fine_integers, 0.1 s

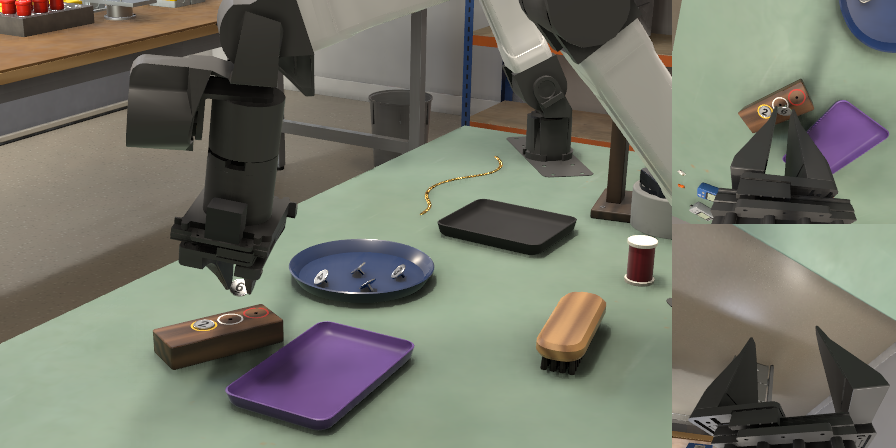R 398 -294 119, -1 2 -100, 5 100 2, 75. L 511 238 61, 12 -14 -98, -95 28 -16, 17. Camera 535 1170 448, -11 -93 -34, -99 12 -1
39788,-29398,11860,-764,-31259,-376,7500,51084,23791,6064,-18592,24972,-2890,1733

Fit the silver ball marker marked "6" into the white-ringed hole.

39791,-29386,11859,-760,-31258,-377,7500,52222,24829,5708,-19228,24030,-2966,733
